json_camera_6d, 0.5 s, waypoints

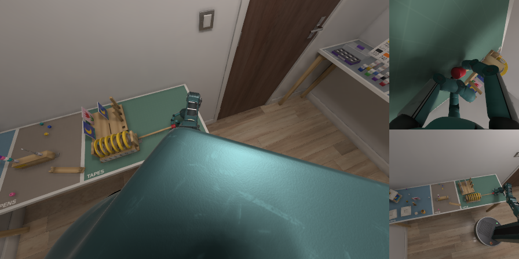R -123 -23 844, -69 56 45, -62 -15 -77, 37, tips 0 28 103, 23 13 153, -22 13 153. Base. Head -72 61. Camera 740, 0 -48 -88
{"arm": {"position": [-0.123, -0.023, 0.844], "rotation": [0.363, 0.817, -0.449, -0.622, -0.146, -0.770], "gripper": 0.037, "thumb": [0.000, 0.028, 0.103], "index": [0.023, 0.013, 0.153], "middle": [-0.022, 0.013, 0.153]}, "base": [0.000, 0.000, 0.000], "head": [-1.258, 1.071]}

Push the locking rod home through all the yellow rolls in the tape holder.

{"arm": {"position": [-0.120, -0.025, 0.840], "rotation": [0.363, 0.817, -0.449, -0.622, -0.146, -0.770], "gripper": 0.016, "thumb": [0.000, 0.029, 0.107], "index": [0.007, 0.004, 0.149], "middle": [-0.006, 0.003, 0.148]}, "base": [0.000, 0.000, 0.000], "head": [-1.257, 1.071]}
